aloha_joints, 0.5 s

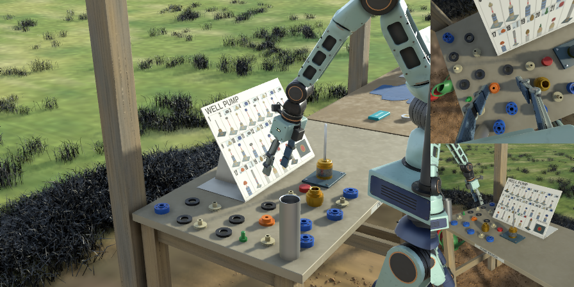R joints -66 23 -31 128 9 15 18, 408 249 982, 33 6 -94, 21 -98 1, 74. Torso joints 424. Base. Camera -872 1195 1656, 81 -46 -35, -51 -86 -4
[-1.158, 0.394, -0.540, 2.240, 0.163, 0.260, 0.315, 0.53, 0.424, 0.000, 0.000, 0.000]

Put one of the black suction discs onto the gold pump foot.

[-0.730, 0.658, -0.194, 2.189, 0.188, -0.093, 0.142, 0.53, 0.424, 0.000, 0.000, 0.000]
